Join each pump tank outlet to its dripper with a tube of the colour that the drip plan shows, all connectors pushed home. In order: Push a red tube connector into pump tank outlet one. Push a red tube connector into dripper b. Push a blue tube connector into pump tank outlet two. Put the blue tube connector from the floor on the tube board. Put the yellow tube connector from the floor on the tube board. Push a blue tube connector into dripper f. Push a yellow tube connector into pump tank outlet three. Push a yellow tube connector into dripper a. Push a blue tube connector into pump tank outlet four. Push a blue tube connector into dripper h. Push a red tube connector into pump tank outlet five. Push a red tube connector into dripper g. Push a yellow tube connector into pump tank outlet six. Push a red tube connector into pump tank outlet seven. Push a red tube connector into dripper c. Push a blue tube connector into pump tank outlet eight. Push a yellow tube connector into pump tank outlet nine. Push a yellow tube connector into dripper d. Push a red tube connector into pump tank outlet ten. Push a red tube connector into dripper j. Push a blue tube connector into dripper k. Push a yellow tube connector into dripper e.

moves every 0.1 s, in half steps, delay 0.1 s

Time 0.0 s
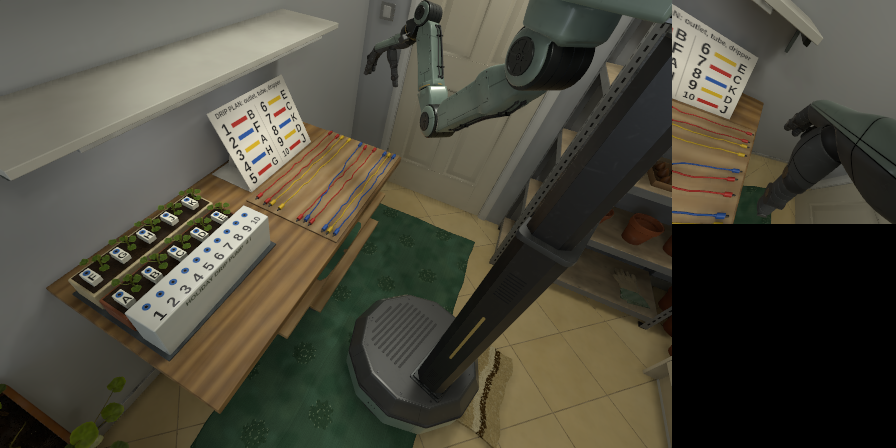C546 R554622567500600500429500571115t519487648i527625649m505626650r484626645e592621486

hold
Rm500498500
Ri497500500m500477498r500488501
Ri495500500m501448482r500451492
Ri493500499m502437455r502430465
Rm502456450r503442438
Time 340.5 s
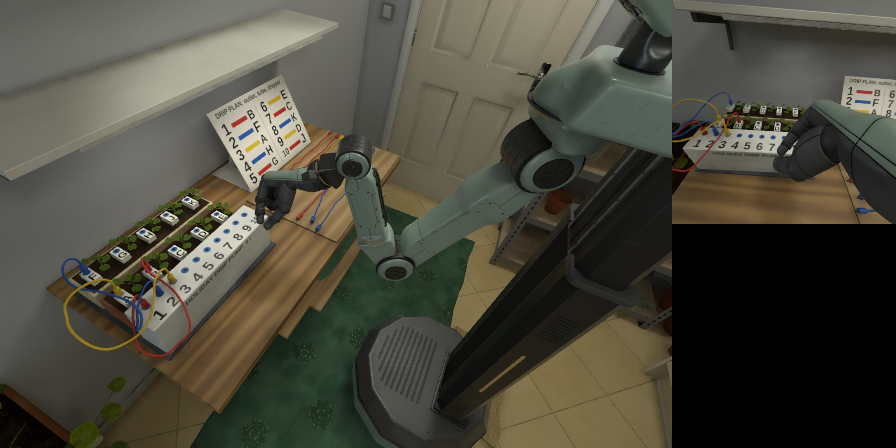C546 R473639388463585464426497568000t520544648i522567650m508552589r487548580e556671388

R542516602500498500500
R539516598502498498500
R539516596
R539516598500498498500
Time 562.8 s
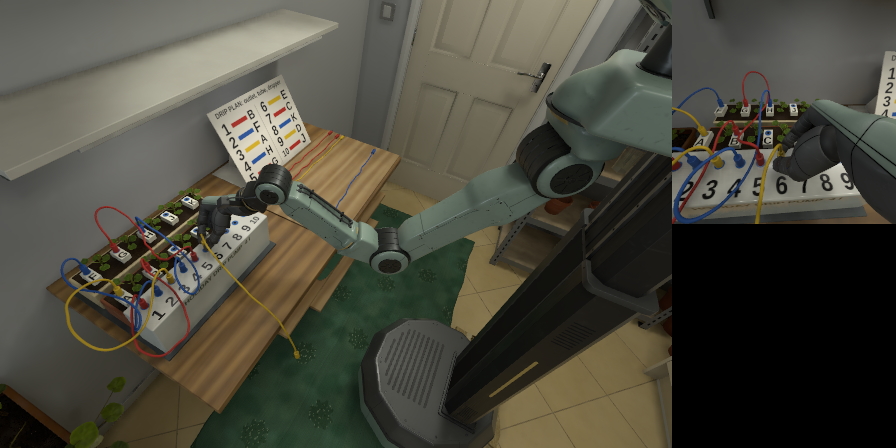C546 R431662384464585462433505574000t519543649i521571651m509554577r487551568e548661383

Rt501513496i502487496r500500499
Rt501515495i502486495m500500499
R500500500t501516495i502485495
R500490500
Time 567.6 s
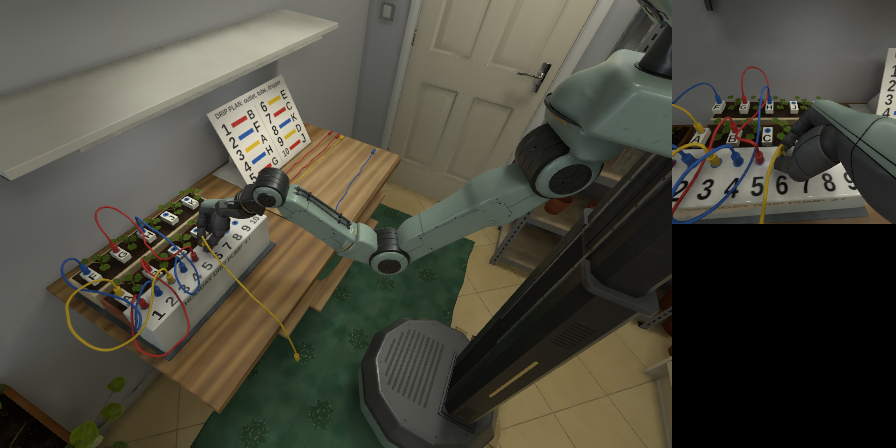C546 R431665385465586462433505574000t518544648i522570650m509554576r487551567e548661383

Rt505529488i505471487
Rt504522492i504478491
R500496500t501507498i500492498
R502498500t500499500i499500500
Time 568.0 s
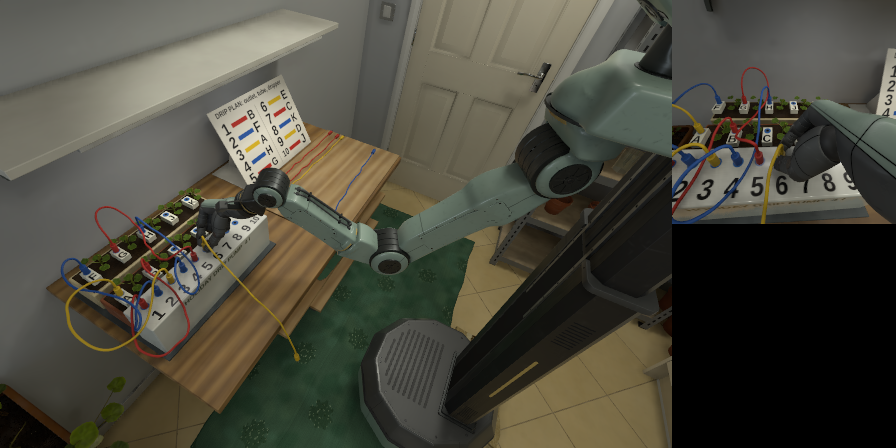C546 R431665385465586462433505574000t518544649i523570651m509554576r487551567e548661383

Ri499501500
Rt500499499i499500499
Ri499500499
Rt500498500i499502499
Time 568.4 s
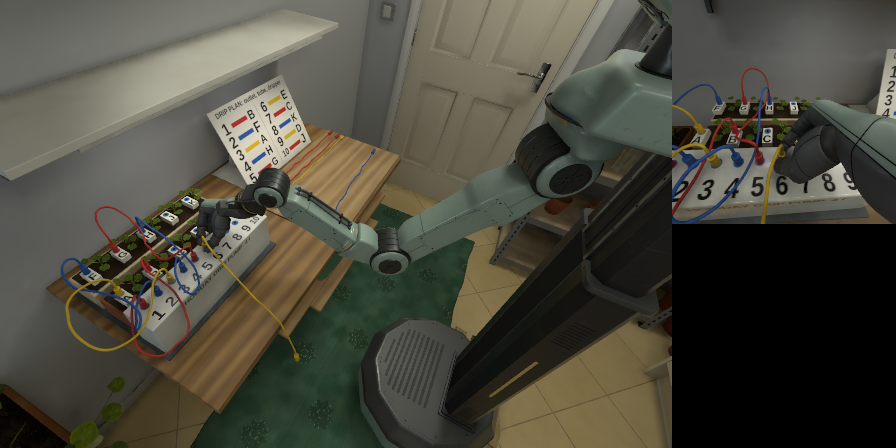C546 R431665385464585462433505574003t518542648i521573651m509554576r487551567e548661383

Rt501493500i499506499m500500502r500498504
Ri499506499m500499508r500497507
Rt501496500i499503500m500499506r500498509
R502496502i500499501m500497506r500499507
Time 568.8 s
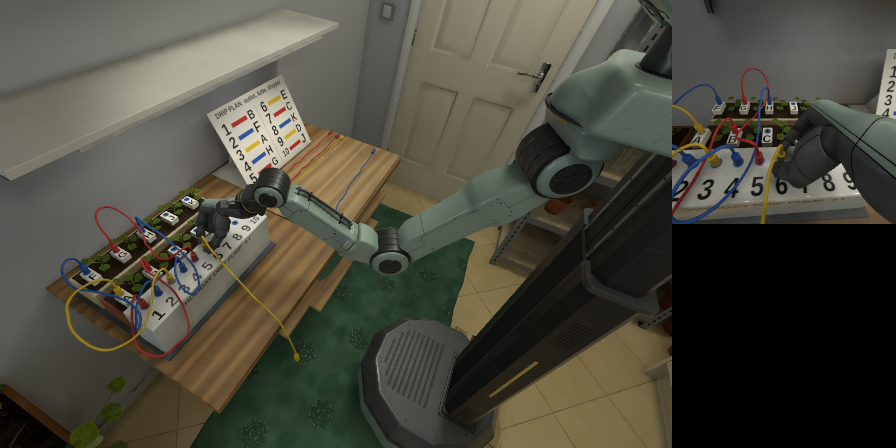C546 R431665385464585462433505574011t519535648i520579650m509553582r487548574e548661383

R520478516m499498505r500500505
R540456535t500501501i500499500m499500507r500500503
R552438544t500504501i500497500
R557430549500498500500i501494500
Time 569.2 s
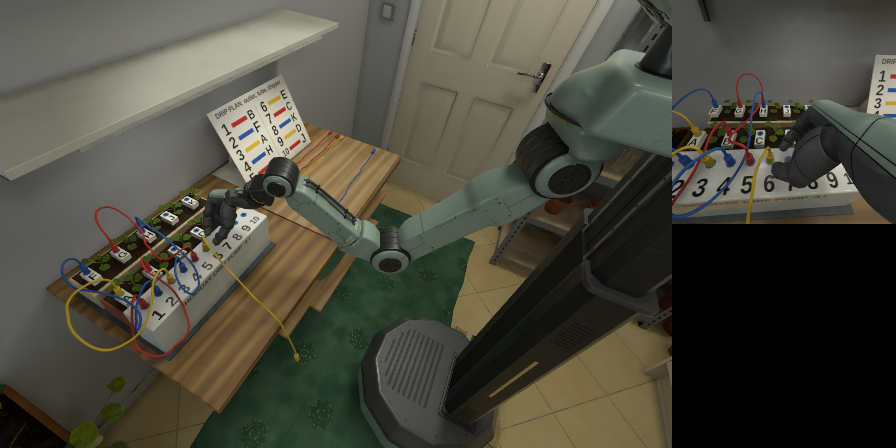C546 R438656391464585462433504574009t519536649i521577650m508552589r487548579e549662386

R565446556502496500500t501506500i501494500
R575468564502494500500t501506500i501493500
R580480571502492502500t500505499i500495499
R583484573504492501500t501512496i502488496m500500497r500500498
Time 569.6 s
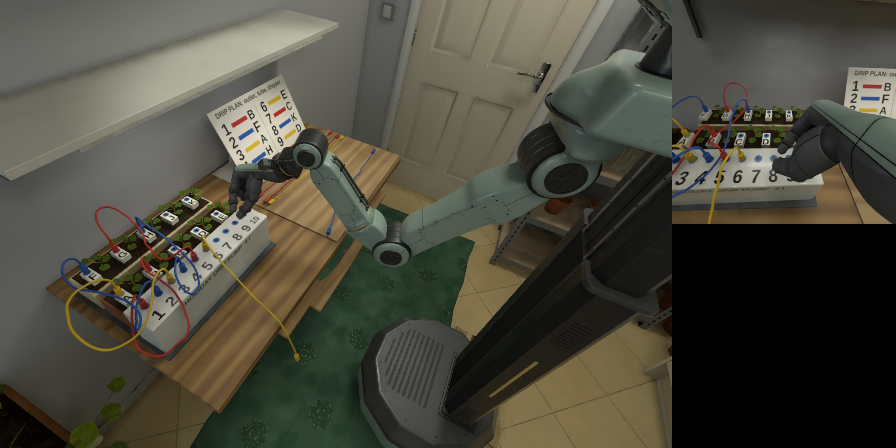C546 R454647405464586463430502572000t520543649i522569650m508552590r487548580e554665394

R581488575504492499500t500503499i501497499m500501500r500500501
R578494578502492500500t500507498i501493498m500500498r500500498
R574498581502494500500t500499500i500500501m500500496r500500496
R573502583502496500500t501506498i501494498r500500496
